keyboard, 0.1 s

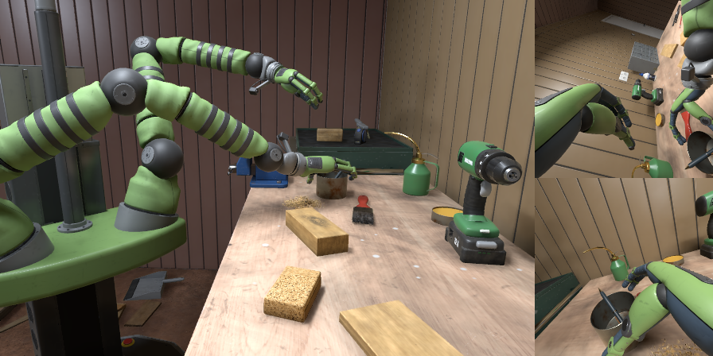R 187 274 1090, 38 57 73, 93 -22 -30, 113, tips 15 -23 143, 23 105 144, 6 105 144. L 143 54 1134, 75 65 -14, -16 38 91, 19, tips 14 -24 147, 23 -58 144, 6 -58 144. Camera 335, 0 24 97, 100 0 0

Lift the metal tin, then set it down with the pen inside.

R> a5 r14 s15 x1
